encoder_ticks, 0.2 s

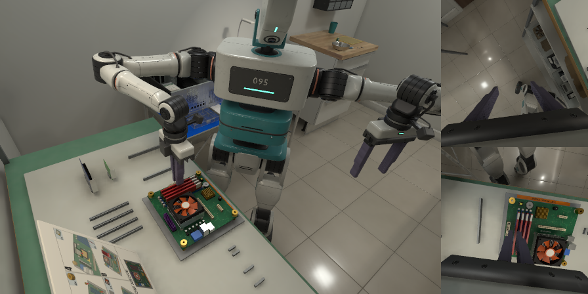R joints 98 51 -97 118 -86 86 -73, 398 -197 88, 1 1 -100, 65 76 2, 10. L joints 121 87 -96 128 108 -109 -109, 299 368 199, 0 0 -100, 45 -89 0, 90. Torso joints 362. Base. Camera 950 28 703, -77 -13 -63, -23 97 7
3162,2625,942,3392,1064,3024,1221,10,3429,3035,961,3503,3273,808,803,90,362,0,0,2048

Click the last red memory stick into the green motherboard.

3160,2634,940,3399,1065,3029,1219,10,3429,3035,961,3503,3273,808,802,90,362,0,0,2048
